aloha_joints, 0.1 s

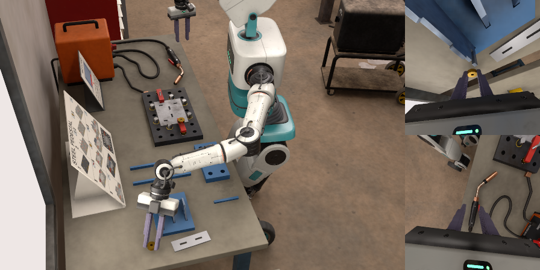R joints 116 77 -90 120 -71 109 -62, 338 -345 179, 0 0 -100, 95 33 0, 40. L joints 80 75 -87 62 59 -66 -113, 486 759 32, 19 54 -82, -94 33 0, 27. Torso joints 311. Base. Camera 401 1652 1308, -6 -75 -66, -100 7 2
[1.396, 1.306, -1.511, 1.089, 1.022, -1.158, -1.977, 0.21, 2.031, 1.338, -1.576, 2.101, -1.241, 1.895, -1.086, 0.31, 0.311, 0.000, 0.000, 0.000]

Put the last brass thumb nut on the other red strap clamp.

[1.463, 1.327, -1.470, 1.151, 1.000, -1.271, -1.998, 0.12, 2.031, 1.338, -1.576, 2.101, -1.241, 1.895, -1.086, 0.31, 0.311, 0.000, 0.000, 0.000]
